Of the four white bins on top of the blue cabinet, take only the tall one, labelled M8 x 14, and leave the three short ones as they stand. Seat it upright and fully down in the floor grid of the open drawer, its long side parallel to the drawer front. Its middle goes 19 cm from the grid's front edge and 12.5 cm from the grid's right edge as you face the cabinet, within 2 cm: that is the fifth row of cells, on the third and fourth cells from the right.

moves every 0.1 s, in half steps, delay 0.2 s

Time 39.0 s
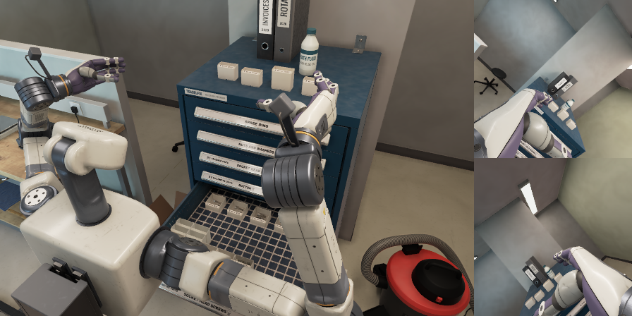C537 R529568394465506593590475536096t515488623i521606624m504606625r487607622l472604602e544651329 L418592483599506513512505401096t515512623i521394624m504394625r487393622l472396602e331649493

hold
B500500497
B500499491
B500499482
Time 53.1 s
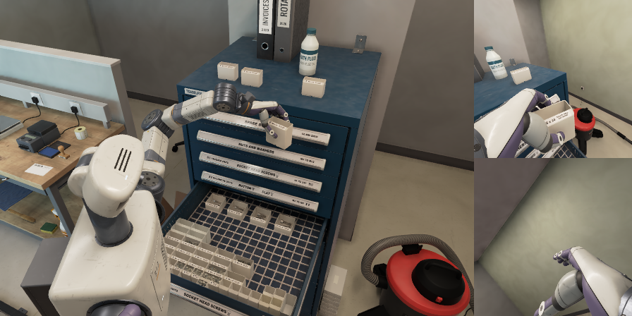C537 R491568281565506576575475438096t515488623i521606624m504606625r487607622l472604602e442651236 L538654492550583477429525435037t515481624i521428625m504431625r487433622l472410609e430660517

L518612459
L514612462
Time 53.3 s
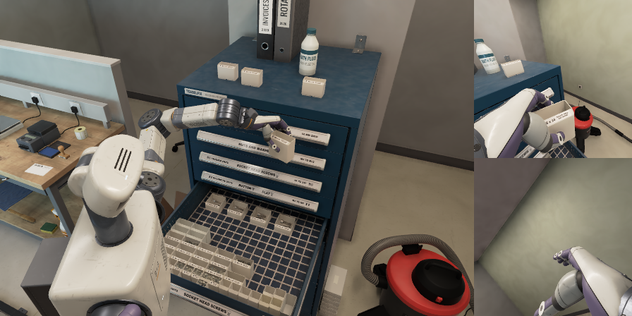C537 R491568281565506576575475438096t515488623i521606624m504606625r487607622l472604602e442651236 L541665487550583476427525436037t515481624i521428625m504431625r487433622l472410609e427659517

L511612462500498500500
L504612463499494502500
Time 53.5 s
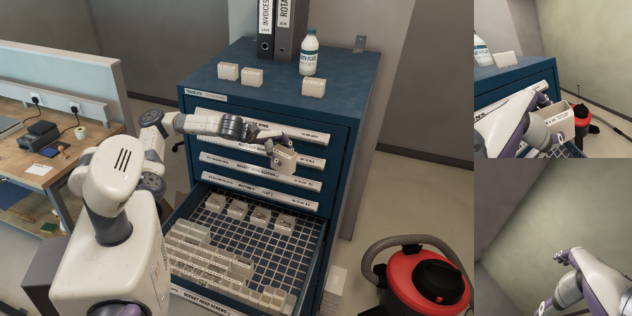C537 R491568281565506576575475438096t515488623i521606624m504606625r487607622l472604602e442651236 L543679482550583476427525436037t515481624i521428625m504431625r487433622l472410609e427660517

L500612462499492502500
L497612463500492500500
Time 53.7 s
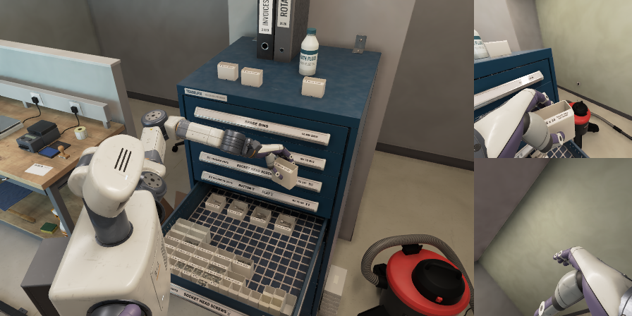C537 R491568281565506576575475438096t515488623i521606624m504606625r487607622l472604602e442651236 L543691479550583476428525435037t515481624i521428625m504431625r487433622l472410609e430661517

L494612464500490500500
L489614460500488500500
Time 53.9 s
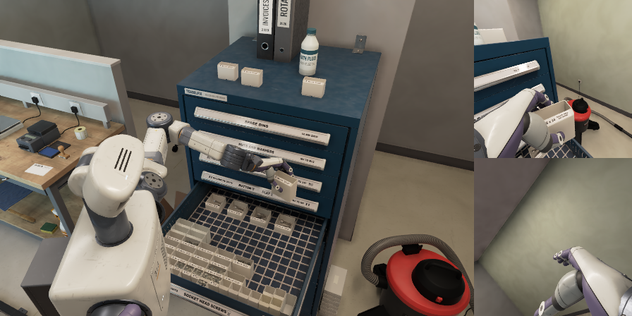C537 R491568281565506576575475438096t515488623i521606624m504606625r487607622l472604602e442651236 L543700476550583477430524433037t515481624i521428625m504431625r487433622l472410609e432663518

L484614460500486500500e549554497
L482612461500486500500
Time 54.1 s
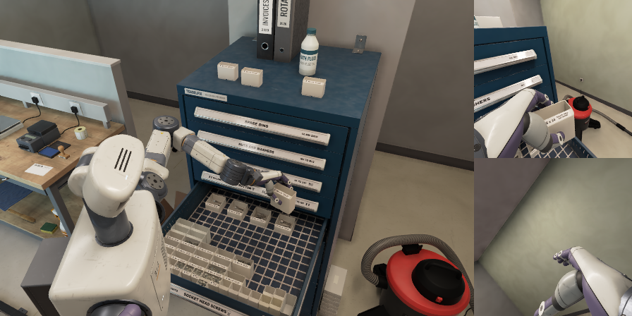C537 R491568281565506576575475438096t515488623i521606624m504606625r487607622l472604602e442651236 L542711472551583479432524431037t515481624i521428625m504431625r487433622l472410609e435666518

L481608463500486500500
L478612463500486500500
